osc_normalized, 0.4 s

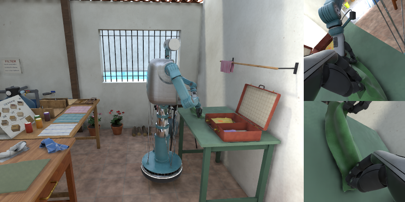R 370 -60 20, 0 0 -100, 77 64 0, 0, tips 16 48 123, 25 51 125, 6 47 125. L 361 103 106, 0 0 -100, 0 100 0, 0, tips 15 -35 125, 20 -49 125, 5 -48 125. Base. Camera -273 -1755 682, 9 96 -27, 100 -9 0

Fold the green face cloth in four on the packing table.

[0.000, 0.000, 0.000, 0.000, 0.000, 0.000, 1.00, 0.000, 0.000, 0.000, 0.000, 0.000, 0.000, 0.000, 0.000, 0.000, -0.181, 0.000, -0.005, 0.000, 0.000, 0.000, 1.00, 0.000, 0.000, 0.000, 0.000, 0.000, 0.000, 0.000, 0.000, 0.000, 0.000, 0.000, 0.000]
